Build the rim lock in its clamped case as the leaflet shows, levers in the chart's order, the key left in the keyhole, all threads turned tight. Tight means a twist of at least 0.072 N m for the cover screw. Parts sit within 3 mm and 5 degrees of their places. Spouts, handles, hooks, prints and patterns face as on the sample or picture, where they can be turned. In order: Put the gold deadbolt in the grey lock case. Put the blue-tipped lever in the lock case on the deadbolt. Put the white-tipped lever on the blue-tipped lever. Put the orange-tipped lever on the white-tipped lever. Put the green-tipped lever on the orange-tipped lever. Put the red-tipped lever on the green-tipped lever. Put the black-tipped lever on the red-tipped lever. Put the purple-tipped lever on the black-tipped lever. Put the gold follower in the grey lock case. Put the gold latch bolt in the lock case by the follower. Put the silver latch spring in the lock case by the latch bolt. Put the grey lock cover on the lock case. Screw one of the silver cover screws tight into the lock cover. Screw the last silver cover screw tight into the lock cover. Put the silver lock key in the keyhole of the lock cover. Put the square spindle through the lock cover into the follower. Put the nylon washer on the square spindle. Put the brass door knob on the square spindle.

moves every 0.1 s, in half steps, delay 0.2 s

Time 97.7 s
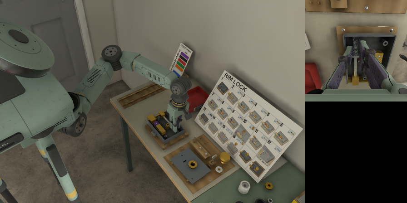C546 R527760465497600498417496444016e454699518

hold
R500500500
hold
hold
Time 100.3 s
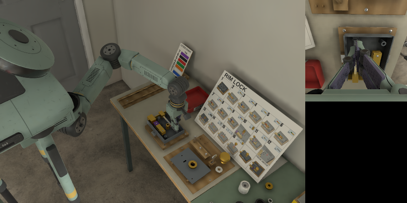C546 R527756463501600500417501444005e455696517

R528498418500498500537
R533502407500498500500
R536504398500496500500
R536504400
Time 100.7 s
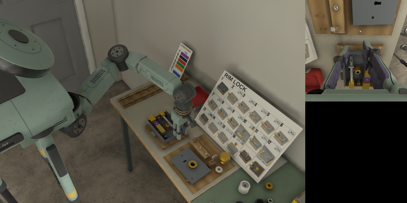C546 R533755446500600500418500443040e467694508

R531504407500498500500
R526502422
R523506436499498497500
R516516452
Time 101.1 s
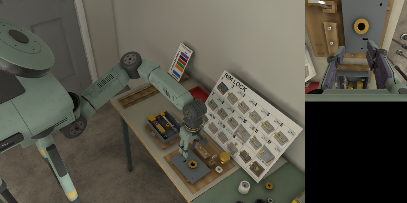C546 R540756426500600501419500442050e481694494

R511524470
R505522487
R502516496
R500508500
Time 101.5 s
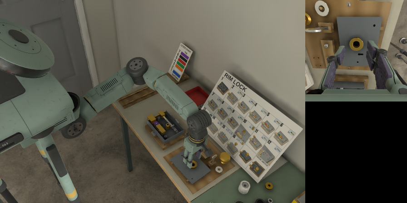C546 R543760418500600501419501441050e486696488

hold
hold
R500506500499498502500
R500512500
R500520500
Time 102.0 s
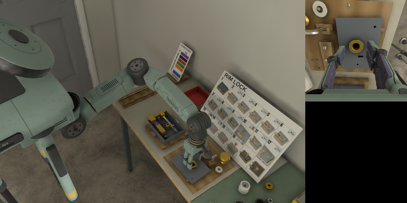C546 R543761418501600500419501441050e486697489

R500524500
R500520500
R500514500
hold
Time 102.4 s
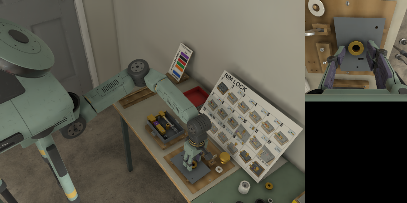C546 R543766418500600500420500440050e486699489

hold
R500500500500500500477
hold
hold
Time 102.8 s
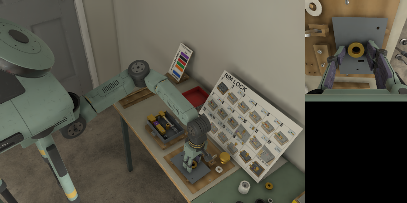C546 R543767418500600500420500440050e486700489

hold
hold
hold
hold
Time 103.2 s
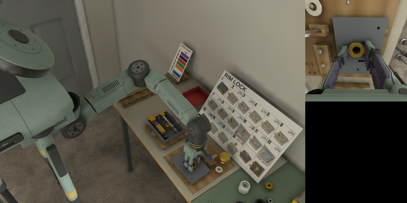C546 R543767418500600500420500440037e486700489

hold
hold
hold
R500488500
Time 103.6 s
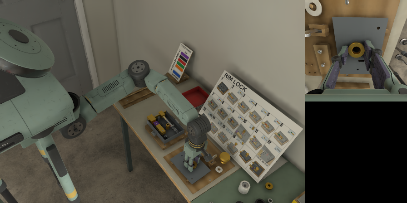C546 R543767418500600500420500440036e486700489

R500474500
R500450500
R498430504
R489426521
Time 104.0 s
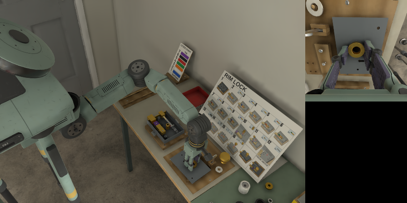C546 R543764418500600500420500440036e486697489

R478436543500502500500
R465462568
R456486588500502500500
R449498600
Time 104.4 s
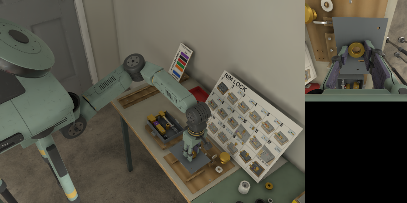C546 R540749425501600500419500441036e478691495

R445500609501504503500
R444500611
R447500606
R454500589500502500500
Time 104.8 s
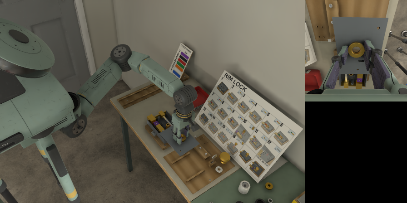C546 R528749448500600500418500443036e460692512

R461504577
R473516554501502503500
R484528532
R493528517
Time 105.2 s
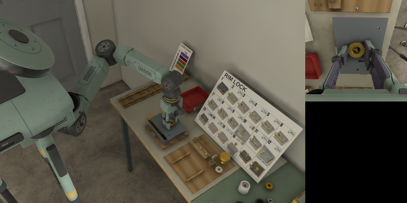C546 R519750466501600500417500443036e445694521

R498518506500500500500
R500508500
hold
hold
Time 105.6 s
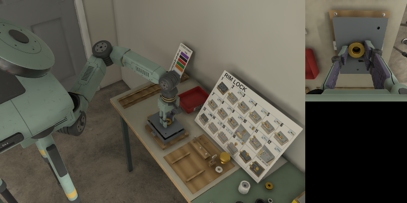C546 R517756469500600500417500444036e444697522

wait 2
R500498500
R500500500497500501500
R501502498497500503500
R501502498
R500502500499502502500
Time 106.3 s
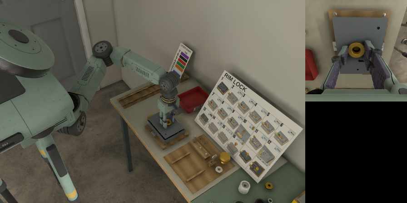C546 R517756469499600499417499444036e444698522

R500504500
R500504500
R500502500
R502500501
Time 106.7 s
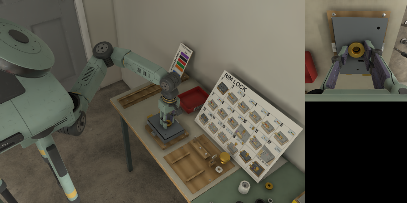C546 R517758469498600498417497445036e444698522

R502500501
R500502500501500498500
R500502500502500496500
R498502499502500496500
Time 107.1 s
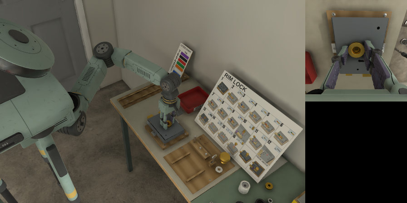C546 R518758469498600498417497445036e444699522

hold
hold
R500500500
hold
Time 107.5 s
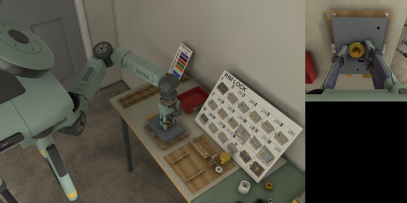C546 R517759469500600499417500445036e444698523

hold
R500502500500500500512
hold
hold
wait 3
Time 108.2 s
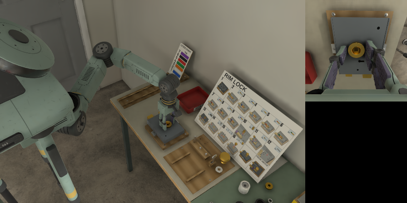C546 R517759469500600499417500445049e444699523

R500494500
R500486500
R504472495500494500500
R514456488500484500500
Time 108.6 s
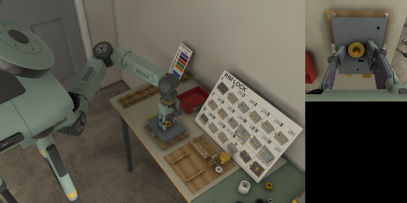C546 R517758469500600499417500445048e444698522

R530458476500464500470
R548478459499442502500
R565494443499420502500e577490457
R579502431502404501500e593508448
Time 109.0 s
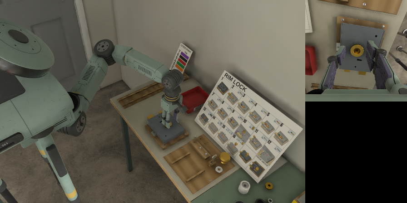C546 R524750464500600499435499424045e451692517

R583506427502398501500e592500437
R586506425500396500500e585488427
R576510434501406498500
R565520445501420498500
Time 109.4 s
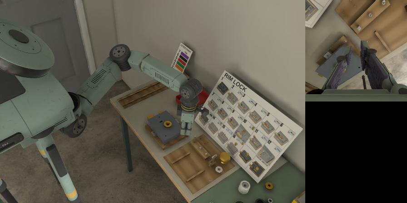C546 R542751448499600500504500400018e470691504

R547530461501444498500
R526540479501468498500
R510538491499486497500
R503526499498496499500
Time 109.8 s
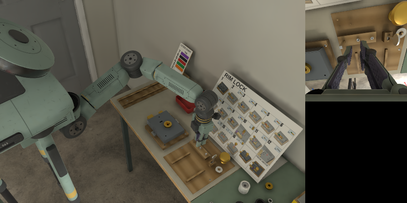C546 R552757439500600501546501411018e480692494

R500516500
hold
hold
R500500500
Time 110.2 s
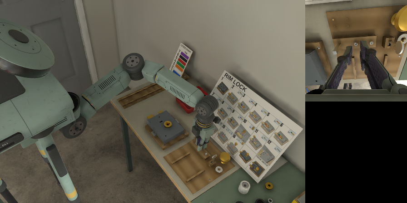C546 R552761439500600500548500412018e481694494

hold
R500504500
R500508500
R500514500
R500520500
R500522500
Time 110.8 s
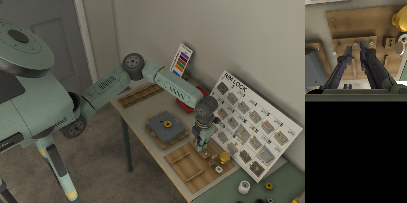C546 R552762439500600500548500412018e481695494

R500516500
R500508500
hold
hold
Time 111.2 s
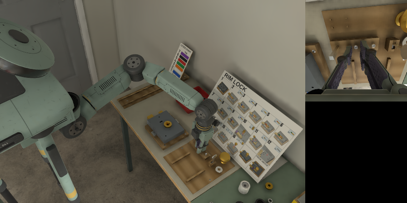C546 R552766439500600500548500412018e481696494

R502500501502500501489
hold
R500500500
hold
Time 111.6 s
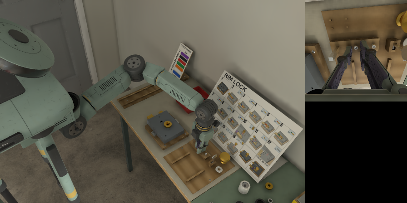C546 R553766439500600501548501412014e482696494

hold
hold
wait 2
R500490500
R497480501500498500500
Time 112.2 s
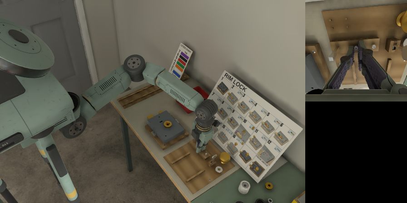C546 R552766439500600501548501412008e482696494

R492462503498492499500
R482452506500480500500e483478510
R462456512500456500500e473492528
R442472519500434500500e461496542
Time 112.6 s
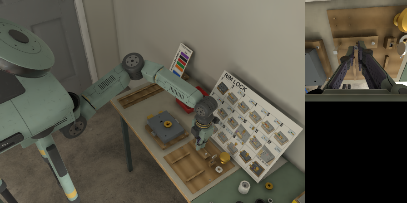C546 R550759440500600500555500416008e479693495

R423478528499412502500e447498554
R414480529499400502500e441508558
R412482528499400502500e437498552
R417484528500406504500e434476539
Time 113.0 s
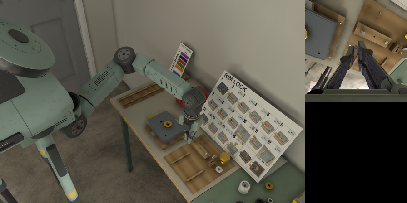C546 R535753445501600500593499464008e468693506

R426488525500414504500e440484533
R437496521498428504500e452506532
R457512514499450502500e469510522
R475526509501470503500
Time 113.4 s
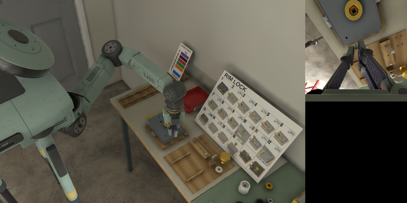C546 R519751450500600500596500527008e455691515

R488528503501486503500
R497518501
R500508500
hold
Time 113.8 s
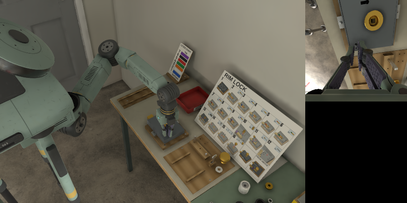C546 R515756451499600500592501540008e453692516

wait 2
R500502500
R500504500498500499500
R500508500
R500508500
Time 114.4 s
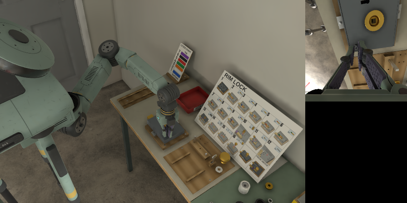C546 R515756451499600500592501540008e452692517

R500508500
R500508500
R500508500
R500508500
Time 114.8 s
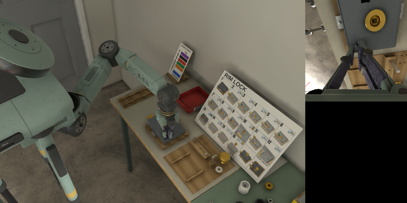C546 R515758451499600499592501540008e453693517

R500506500
hold
hold
R498500499501548498500
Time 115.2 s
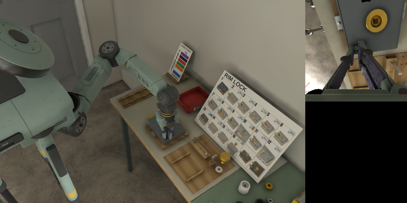C546 R515759451499600499592501540008e453694517

R496500498501598498500
R494500498501618498500e507540509
R496500500501618498500
R495500502500618500500
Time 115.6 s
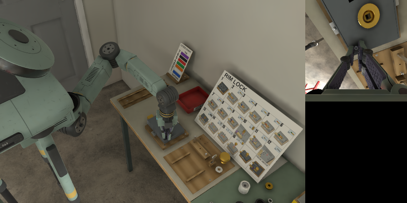C546 R514759451500600500600500494008e453699518

R497500503500620500500
R498500506498618499500
R498500506498618499500
R500500506501616498500e501538507
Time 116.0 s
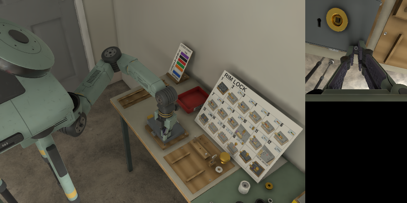C546 R513759452499600500557501418008e454706520

R501500507501618498500
R502502505500618500500
R504500506500618500500e497496501
R505502504500620500500e495488502
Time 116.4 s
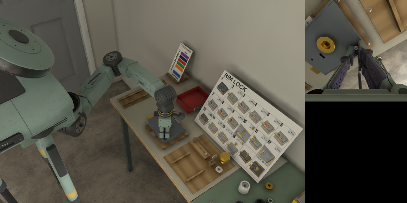C546 R513760453500600500472500404008e455713521

R507502505500618500500
R507502503500616500500
R507502503499620497500e498492499
R506502500499616497500e498490499
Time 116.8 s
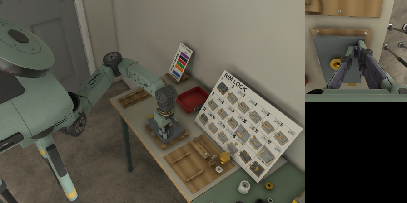C546 R514760454499600500407500463008e455713521

R507502499501618498500
R508502497500620500500e505500498
R506502496500616500500e501484498
R506502496501616498500
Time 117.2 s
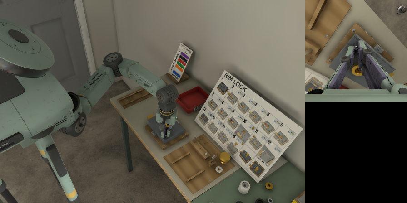C546 R515760454500600500413500549008e455712520

R504502495499618497500
R502502494498620499500e505508498
R502502494500620500500e504486495
R500502494500618500500
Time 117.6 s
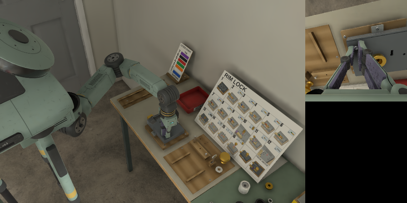C546 R516760453500600500483500599008e456713520

R500502494498612499500
R500502496498568499500
R501502498500524500500
hold
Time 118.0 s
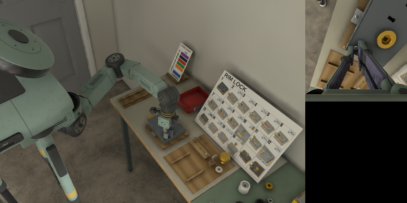C546 R516760452500600500561500579008e457713519

hold
R504500502498450499508
R505498504500400500500
R501498507500380500500
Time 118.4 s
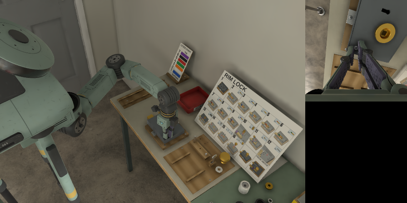C546 R516760452499600500561500579008e457713519

R500498506500380500500
R500498506500382500500
R498500506500382500500
R496500505500382500500
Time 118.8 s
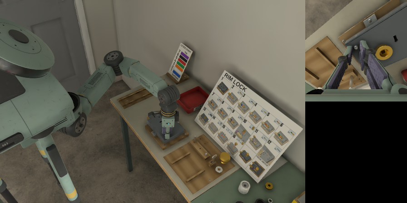C546 R516759453500600500478500597016e455707520

R496500505500382500500
R495500502500384500500
R493500501499384502500
R493498501499382502500
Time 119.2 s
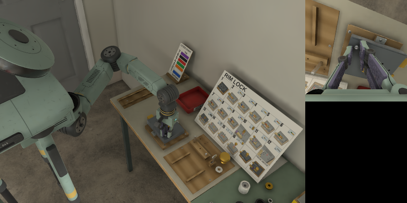C546 R515759454501600501410500544016e452700519

R496500500500380500500
R494500498500380500500e495484496
R494500498500384500500e497498501
R495500496500384500500e497498501
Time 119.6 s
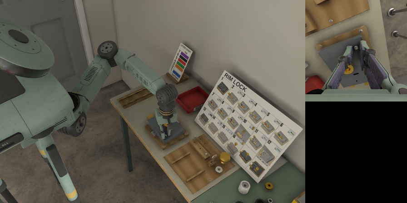C546 R514759454500600501410500456016e450693518

R496500494500382500500e503502499
R499500493500384500500e502494496
R500500494499382502500e504502500
R500500494499380502500e505502498
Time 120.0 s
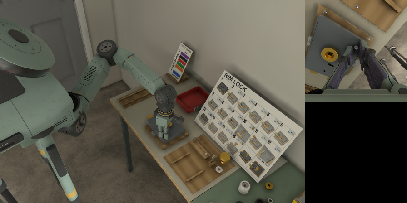C546 R513759453500600500477500403016e450693518

R502500494500382500500e506510500
R504500495500384500500
R504500495500384500500e506498496
R506500496500380500500e508504497
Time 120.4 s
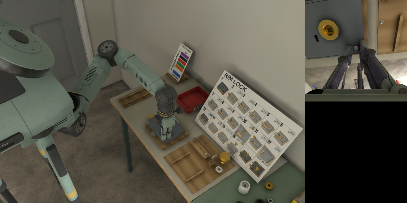C546 R513759452500600500562500421016e451693517

R505502498500396500491
R500502500500480500500
R496500500500570500500
R495500502500610500500
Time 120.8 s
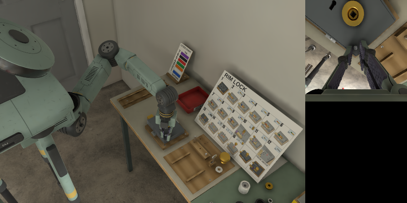C546 R514759451500600500599500485013e452692517

R496500505500618500500e503542512
R498500506500622500500
R500500506500618500500
R500500506499618497500
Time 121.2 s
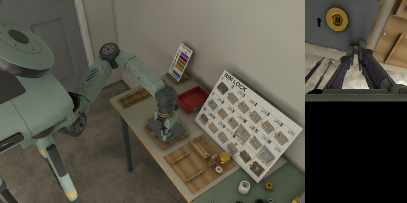C546 R513759452499600500557500418008e453701519

R501500507499616497500
R504500506500618500500
R504500506500620500500
R507500505500616500500e507534503
